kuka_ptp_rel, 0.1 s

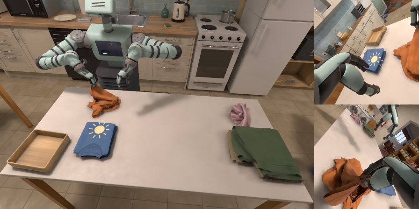R joints 69 51 -44 124 90 -79 42, 453 -26 957, 7 12 -99, 47 87 14, 0, tips 13 41 101, 19 49 105, 4 47 104. L joints 74 79 -40 119 102 -79 53, 517 198 1032, 8 -4 -100, -86 50 -9, 50, tips 12 -8 105, 18 -71 106, 3 -71 105. Torso joints 187. Base. Camera 1262 443 1610, -72 -4 -70, -8 100 2

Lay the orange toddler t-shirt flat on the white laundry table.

R: PTP_REL {A1 1.06, A2 0.20, A3 0.82, A4 0.43, A5 -0.41, A6 0.09, A7 2.00}
L: GRIP(50.4)
